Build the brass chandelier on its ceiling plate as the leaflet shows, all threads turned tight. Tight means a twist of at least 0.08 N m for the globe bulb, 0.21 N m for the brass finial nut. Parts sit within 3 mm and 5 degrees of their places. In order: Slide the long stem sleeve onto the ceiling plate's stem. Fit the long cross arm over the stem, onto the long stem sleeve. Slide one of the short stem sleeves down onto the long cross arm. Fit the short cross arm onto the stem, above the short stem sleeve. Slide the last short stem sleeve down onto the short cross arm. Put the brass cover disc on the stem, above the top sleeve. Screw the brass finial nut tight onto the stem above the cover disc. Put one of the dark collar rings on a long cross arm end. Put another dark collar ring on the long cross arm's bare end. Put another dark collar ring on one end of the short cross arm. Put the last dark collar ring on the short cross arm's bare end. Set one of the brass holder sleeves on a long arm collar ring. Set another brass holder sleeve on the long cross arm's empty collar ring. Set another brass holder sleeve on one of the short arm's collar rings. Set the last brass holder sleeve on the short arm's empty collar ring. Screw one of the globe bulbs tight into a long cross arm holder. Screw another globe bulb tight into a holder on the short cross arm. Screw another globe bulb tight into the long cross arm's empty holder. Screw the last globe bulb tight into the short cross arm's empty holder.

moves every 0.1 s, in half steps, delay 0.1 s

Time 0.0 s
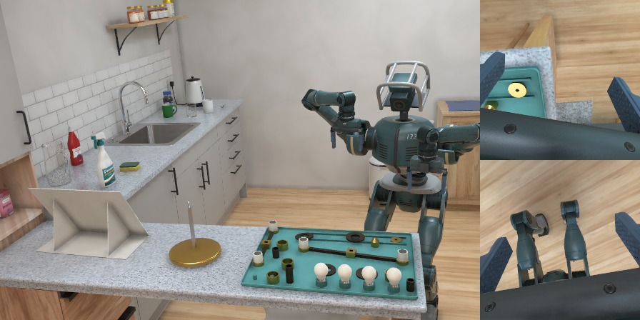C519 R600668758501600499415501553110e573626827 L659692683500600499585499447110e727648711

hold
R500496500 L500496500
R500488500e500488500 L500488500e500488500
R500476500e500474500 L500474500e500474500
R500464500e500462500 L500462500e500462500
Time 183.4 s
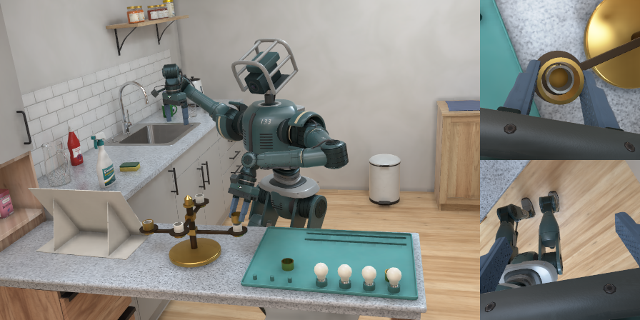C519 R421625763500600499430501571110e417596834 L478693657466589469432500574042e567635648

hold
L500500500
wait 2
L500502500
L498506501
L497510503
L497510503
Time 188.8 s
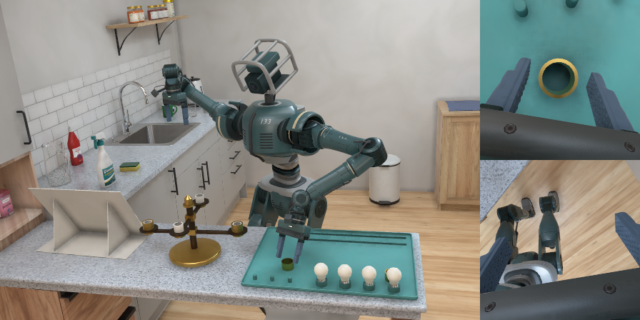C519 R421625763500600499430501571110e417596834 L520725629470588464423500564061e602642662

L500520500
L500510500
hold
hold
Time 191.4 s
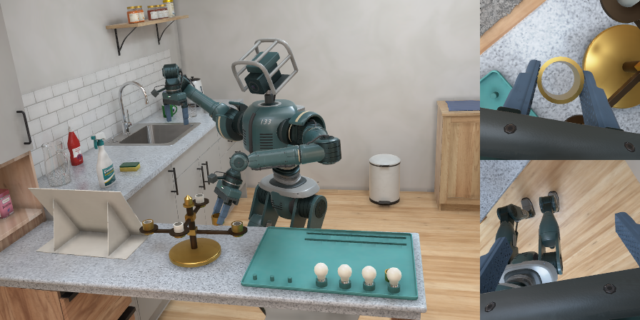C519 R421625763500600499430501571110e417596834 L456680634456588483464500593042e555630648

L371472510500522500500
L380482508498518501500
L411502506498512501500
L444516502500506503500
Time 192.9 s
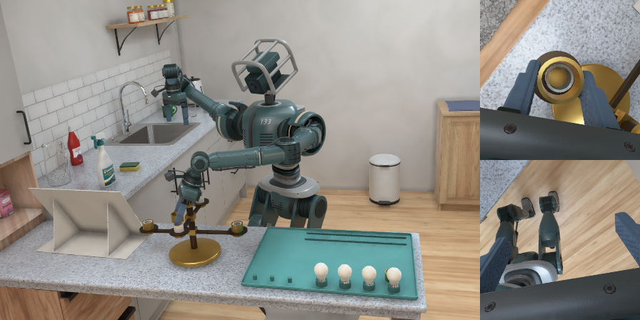C519 R421625763500600499430501571110e417596834 L428679636453588490479500598042e528632653

L500512503e497498500
L498510501
L498508501
L500510500502500499500
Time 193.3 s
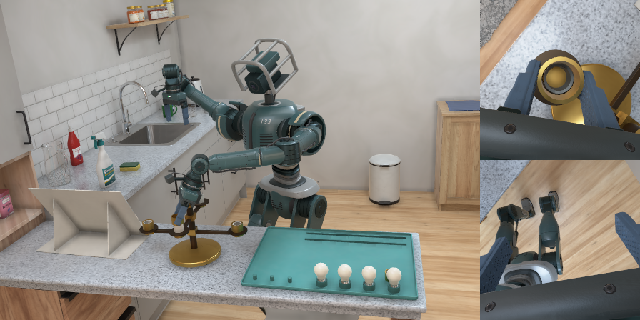C519 R421625763500600499430501571110e417596834 L428681636453588490479500598042e528632653

L500508500
L500506500
L500508500
L500510500
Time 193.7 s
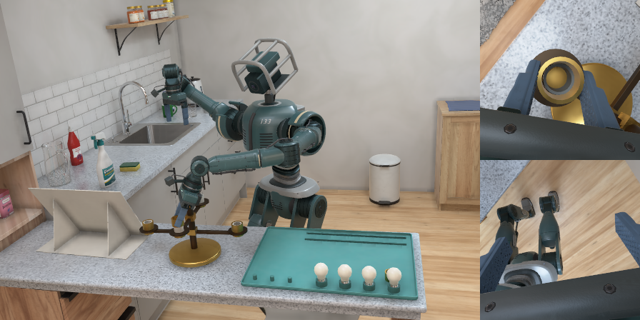C519 R421625763500600499430501571110e417596834 L428683636454588490479500598042e528633653

L500512500
L500512500
L500512500
L500512500
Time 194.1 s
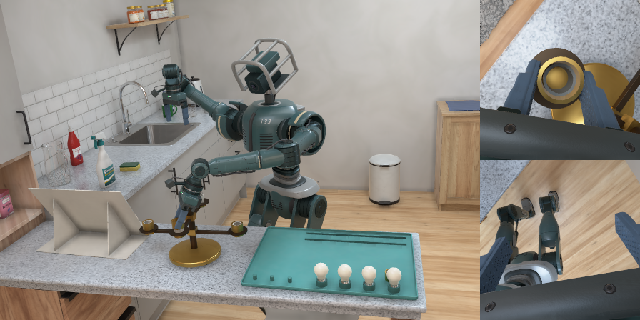C519 R421625763500600499430501571110e417596834 L428686636454588490479500598042e527634653

L500512500
L500512500
L500510500
hold
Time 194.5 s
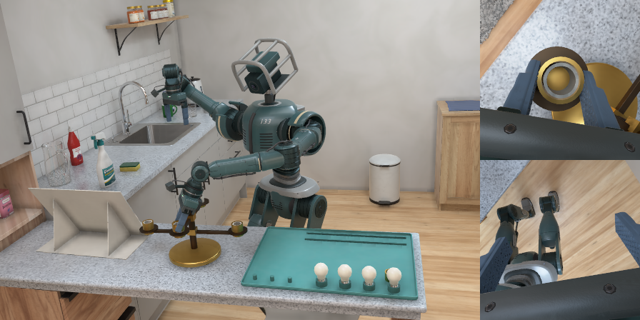C519 R421625763500600499430501571110e417596834 L428688636454588490479500598042e527635653

hold
hold
hold
L500502500500500500515
hold
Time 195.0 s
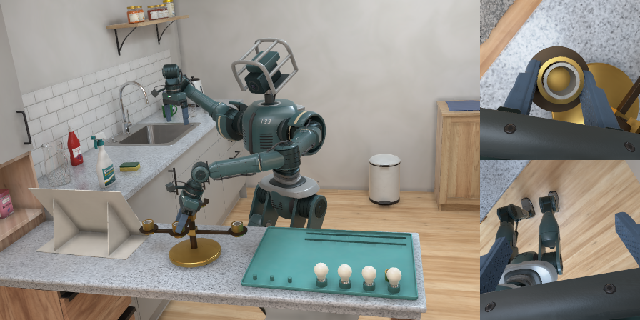C519 R421625763500600499430501571110e417596834 L428689636454588490479500598045e527635653

L500502500
hold
L508488501
L524464504500498500500
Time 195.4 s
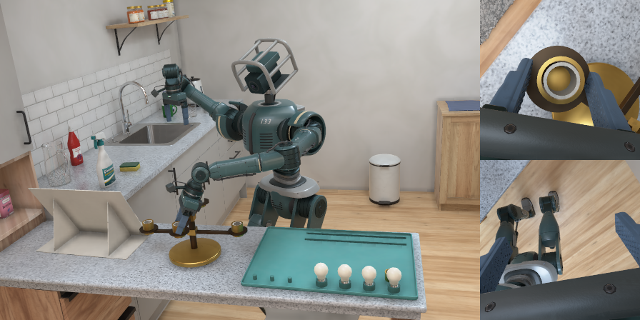C519 R420625763500600499430501571110e417596834 L429688636454588490479500598057e528635652

L557456497502494499500
L597470485505486496500
L625488475505478493500
L638500472506472492500
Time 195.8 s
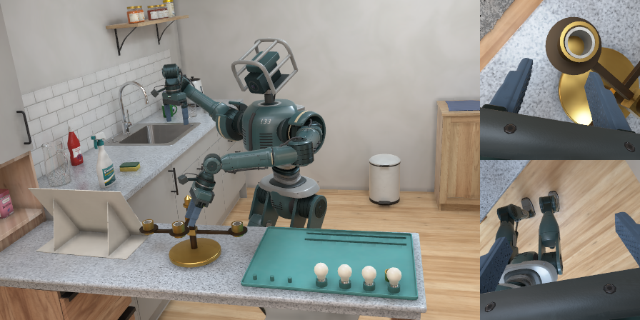C519 R421625763500600499430501571110e417596834 L446682634457589487470499595057e545631648

L639504471508470491504
L639508471508466491500e612494504
L639510471507462489500
L641512470507460489500
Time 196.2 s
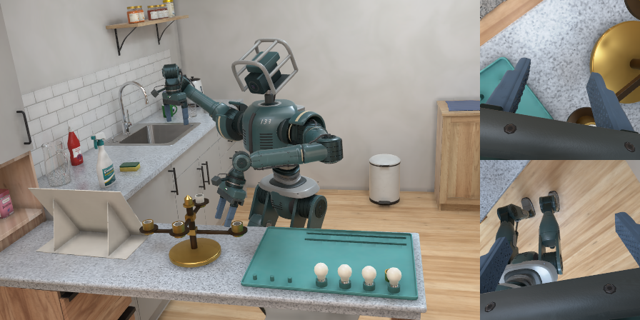C519 R421625763501600499430501571110e417596834 L475683628465592482447496585061e569631649

L641514470505458491500
L641516470504456492500
L640516468504454492500
L640518468502454493500
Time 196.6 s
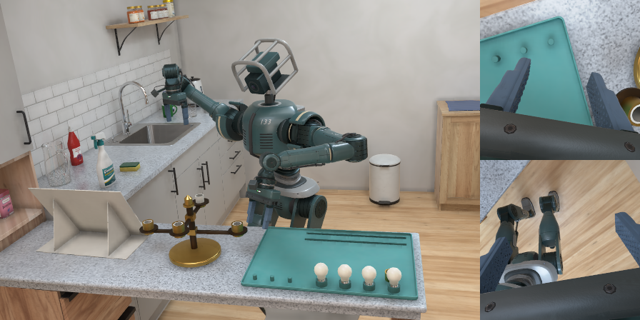C519 R421625763500600499430501571110e417596834 L505686622477594476423497564061e590634655

L640518468501452492500
L640520468499452493500
L638522469496452495500
L638524469495454497500
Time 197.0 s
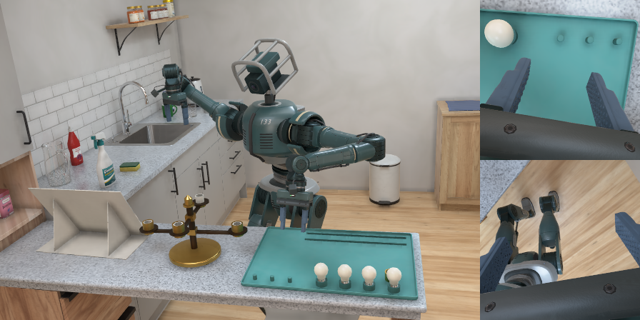C519 R421625763500600499430501571110e417596834 L534690616490595469406501534061e607638666

L638524469493456495500
L635526469492456496500e552518561
L635528469492458499500e545520558
L634532470492460499500e541514557
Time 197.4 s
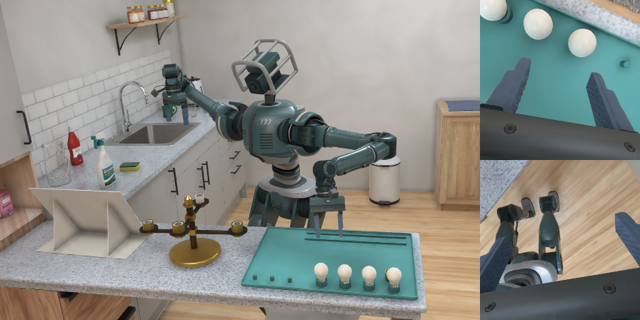C519 R421625763500600499430501571110e417596834 L563695609502593463400503503061e618642679

L634536470492462499500e532508549
L631542470490464500500e527510545
L625550472490468500500e520510538
L615560476490472500500e513506525
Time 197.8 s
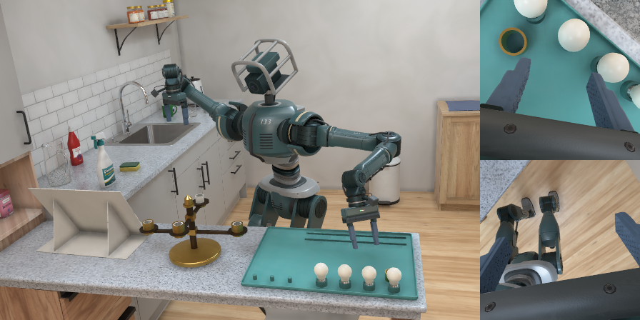C519 R421625763500600499430501571110e417596834 L590704603511590459403502477061e624644688

L590560480492480499500e507506515
L552552488494488499500
L523536494496492501500
L509520498497496500500
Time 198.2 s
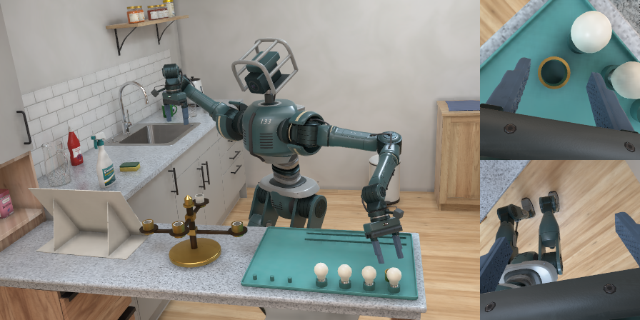C519 R421625763500600499430501571110e417596834 L603715601516589457406500466061e625645690

L503508500
hold
hold
hold
L499524498
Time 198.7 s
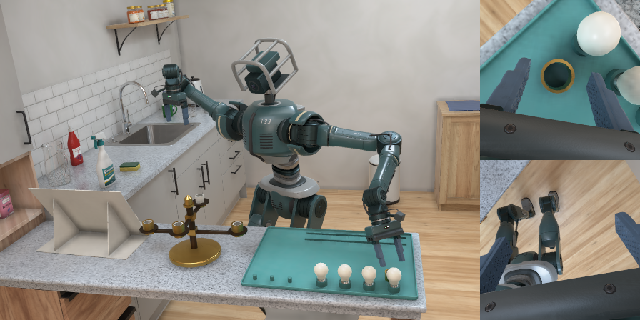C519 R421625763500600499430501571110e417596834 L604716601516588456406500466061e625645689

L497546497
L500554497
L500548500
L500536500e493504488
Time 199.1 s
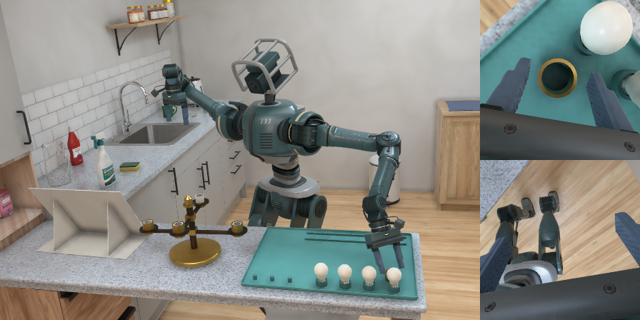C519 R421625763500600499430501571110e417596834 L604725600516588456406501466061e623644685

L500522500
hold
L500502500
hold
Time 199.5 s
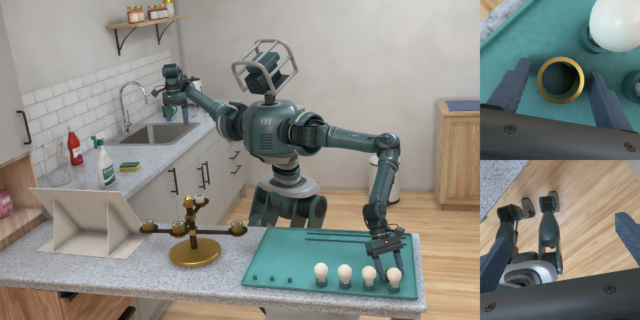C519 R421625763500600499430501571110e417596834 L603729600516588456406500466061e622645684

L500500500500500500471
hold
hold
hold
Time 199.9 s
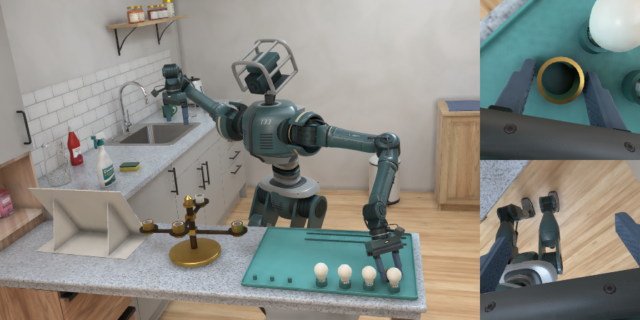C519 R421625763500600499430501571110e417596834 L603729600516588456406500466042e622645684

hold
hold
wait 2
L494472505500502500500
L480444511500506500500
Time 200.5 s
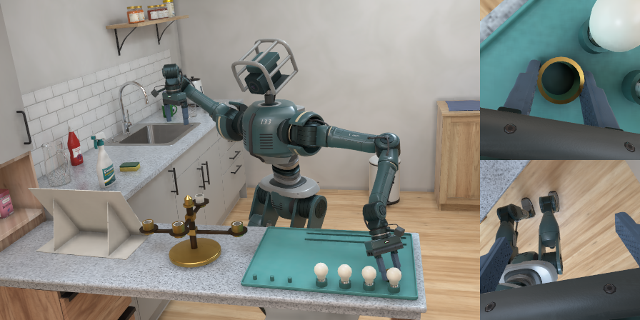C519 R421625763500600499430501571110e417596834 L603729600516588456406500466041e623645685

L453426528500512500500
L425422544500520500500e519506539
L405422555500524500500
L395428558501528502500
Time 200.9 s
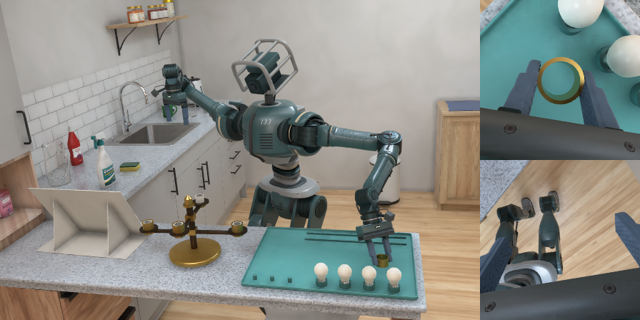C519 R421625763500600499430501571110e417596834 L592713607511588454403500476041e626645693

L390436562501532502500
L389440563500534500500e497502497
L387444567500536500500e490502485
L384446567501538502500e490496475
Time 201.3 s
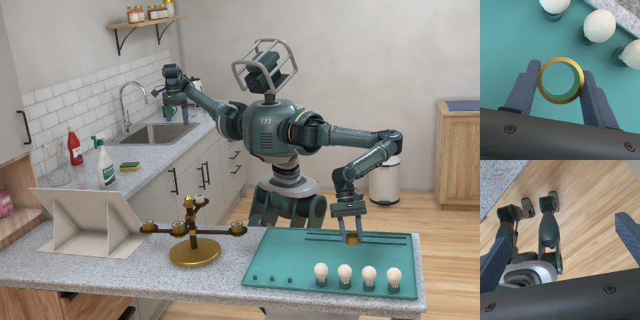C519 R421625763500600499430501571110e417595835 L569699620501588452400500499041e626644693

L383450568503540500500e484494461
L383454568503540500500e474494449
L381454567501540502500e462492438
L381458569500542500500
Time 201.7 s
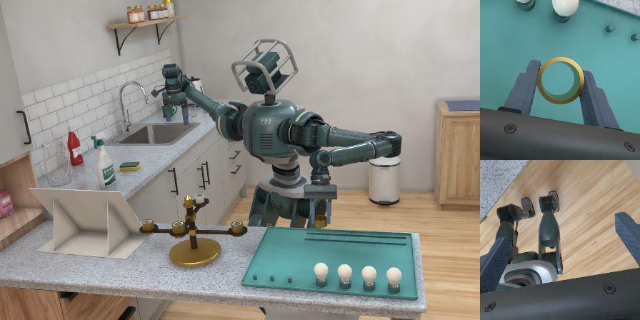C519 R421625763500600499430501571110e417596834 L545688634488588455404500527041e621643683

L381458569500544500500
L379460571501542502500
L381464572501542502500
L381468572500542500500
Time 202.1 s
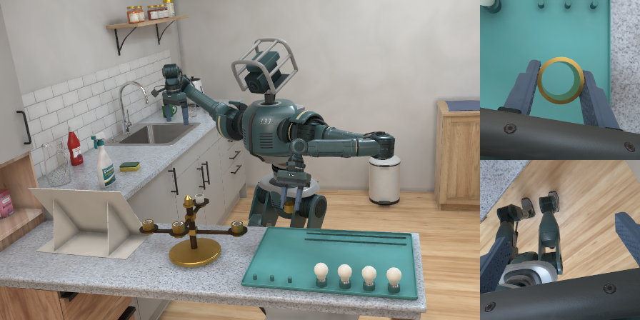C519 R421625763500600499430501571110e417596834 L520680648474588461416500554041e606637665

L381470572500542500500
L381474572501540502500e380458438
L379478573501540502500e374456451
L380482575501538502500
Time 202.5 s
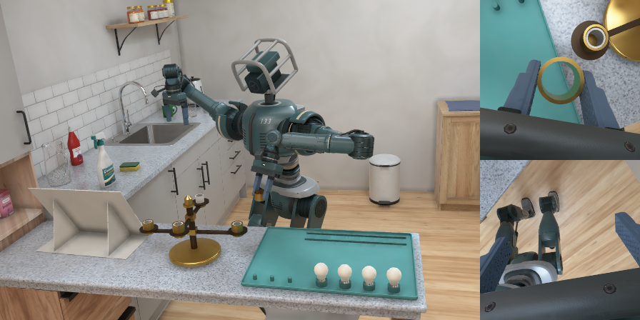C519 R421625763500600499430501571110e417596834 L495674664464588470436500577041e581628652

L380488575501536502500
L379494573501534502500
L381500572501532502500e366482501
L381508572500530503500e371484513
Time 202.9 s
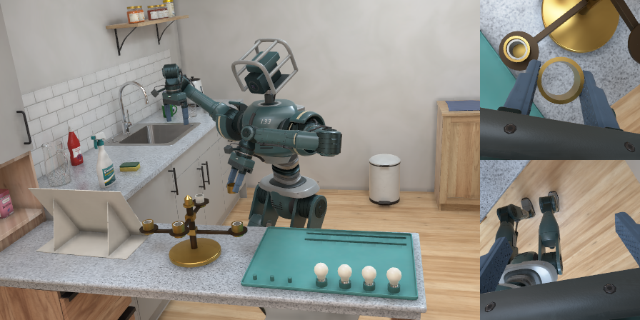C519 R421625763500600499430501571110e417596834 L470672679458589480458500591041e551623649

L384520570500526503500
L394528564501522502500
L420528548501516502500
L447522530500510503500
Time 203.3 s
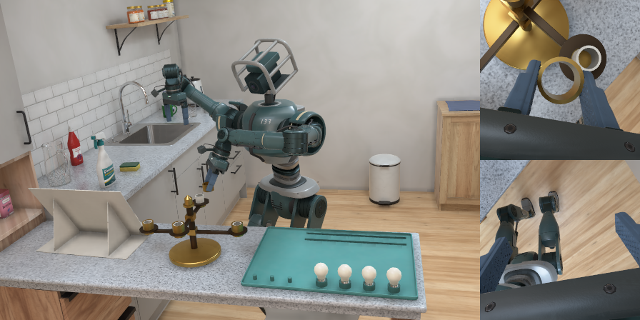C519 R420625764500600499430501571110e417596834 L447676694455589489475500597041e528624654

L472512513
L488506505500502500500
hold
L499500498
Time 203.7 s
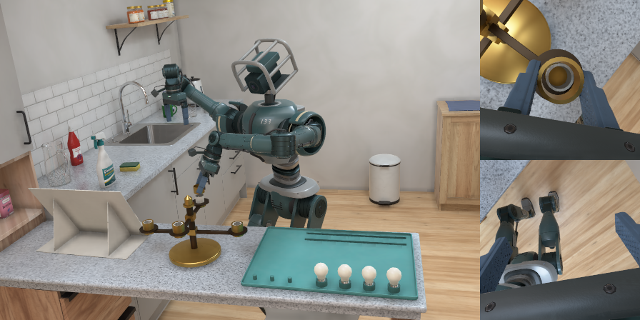C519 R421625763500600499430501571110e417596834 L441679697454588490478500598041e524626655

hold
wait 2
L500502500
L500506503
L498510504
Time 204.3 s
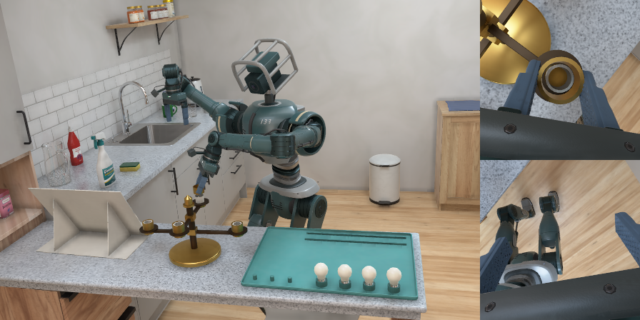C519 R421625763500600499430501571110e417596834 L441679697454588490478500598041e524626655

L498512504
L500512503
L501510502
L500508500
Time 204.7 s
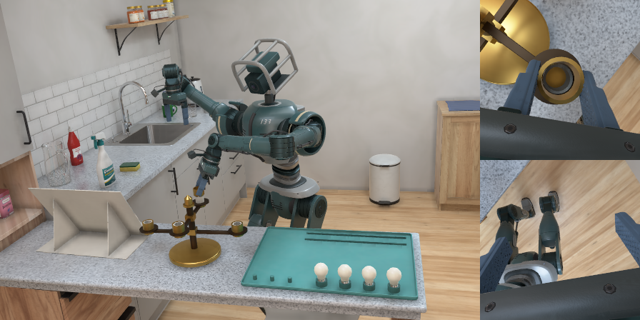C519 R421625763500600499430501571110e417596834 L441681698454588490478500598041e523627655

L500508500
L500508500
L502508499
L500510500
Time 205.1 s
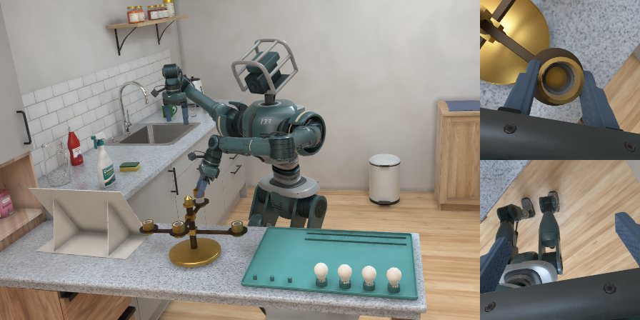C519 R421625763500600499430501571110e417596834 L441683697454588490478500598041e523628655

L500512500
L500512500
L500510500
L500510500
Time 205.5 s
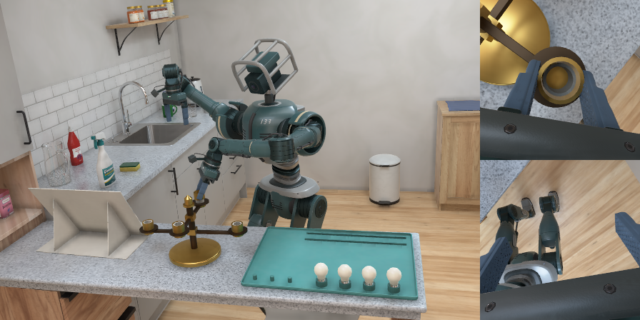C519 R421625763500600499430501571110e417596834 L441686697454588490478500598041e523629655

L500512500
L500512500
L500512500
L500508500
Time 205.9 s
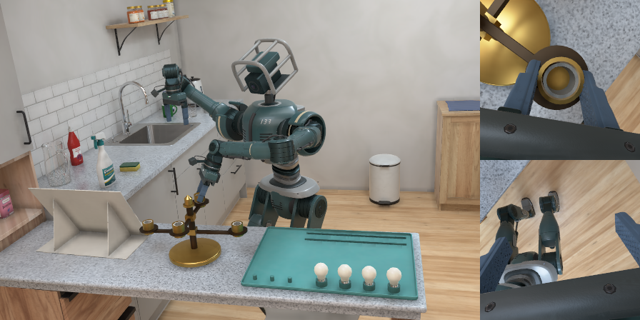C519 R421625763500600499430501571110e417596834 L441688697454588490478500598041e523631655

L500504500
hold
hold
L500502500500500500516
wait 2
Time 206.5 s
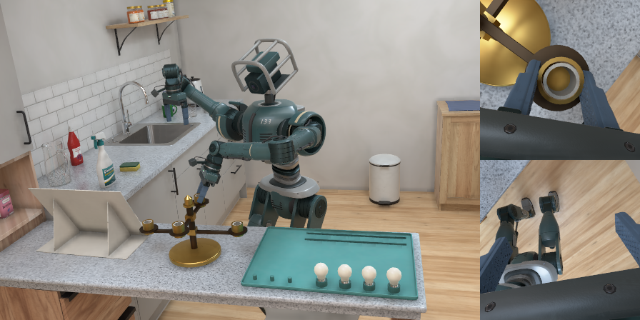C519 R421625763500600499430501571110e417596834 L441689697454588490478500598047e523631655

hold
hold
hold
L508486501
L520464502e516476494
